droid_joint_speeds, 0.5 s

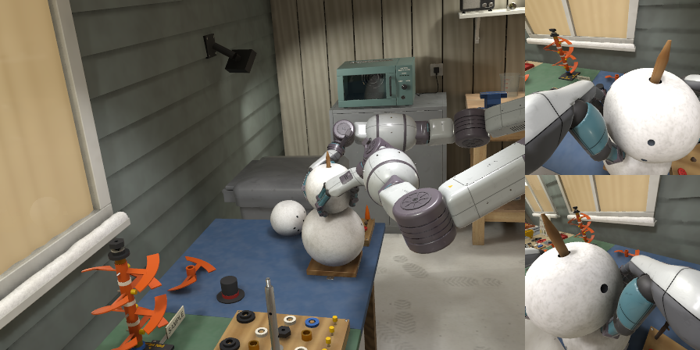R joints 80 8 -55 45 92 -67 -7, 854 123 216, -44 40 -80, 74 67 -7, 80, tips 18 8 153, 29 111 155, 6 107 154. L joints 71 50 -66 111 28 -82 120, 756 216 227, 35 -34 -87, -62 -78 6, 82, tips 19 -6 153, 30 -111 154, 6 -106 154. Torso joints 536. Base. Camera -136 1639 914, 61 -73 -32, -78 -61 -10

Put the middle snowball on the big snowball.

[0.00, -0.03, 0.01, -0.09, 0.01, 0.00, -0.07, 0.39, 0.000, 0.007, 0.002, -0.001, -0.004, 0.000, 0.000, -0.002, 0.000, -0.04, 0.01, 0.00, 0.00, -0.03, 0.03, 0.01, 0.38, 0.000, -0.007, 0.002, -0.001, 0.005, 0.002, 0.000, 0.004, 0.000, 0.000, 0.000, 0.000, 0.000]
